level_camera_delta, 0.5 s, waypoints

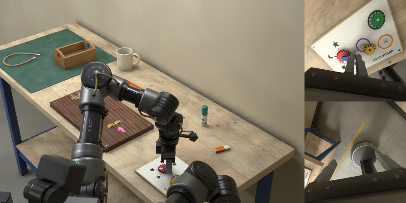R 150 1020 834, 0 100 0, -9 0 -100, 110. L 39 1158 1329, 0 100 0, -10 0 -100, 7. Camera 2054, -1 55 84, 100 2 0

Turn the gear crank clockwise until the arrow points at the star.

R500500500 L465501506500500500499
